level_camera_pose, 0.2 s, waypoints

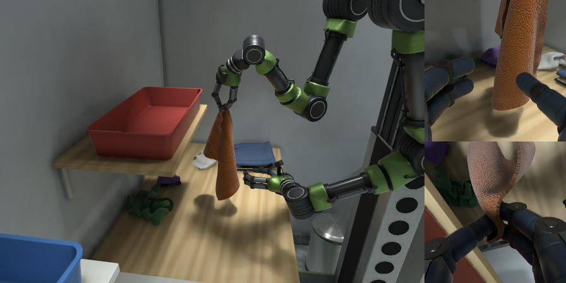R 37 338 1011, -17 99 2, 86 16 -48, 0, tips 0 -4 145, 12 2 146, -12 2 147. L 141 546 882, -73 10 68, 68 4 73, 40, tips 0 29 145, 12 -28 146, -12 -29 146. Base. Camera 806, 0 43 90, 100 0 0
R509585503483599502586516452000t500500500i500500500m500500500 L535637471427510568568504573040t500500500i500500500m500500500 B500500500

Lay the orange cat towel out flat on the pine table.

Rt500531478i500476485m500474484 L534636471429511569570504571038t500498500i500501500m500501500
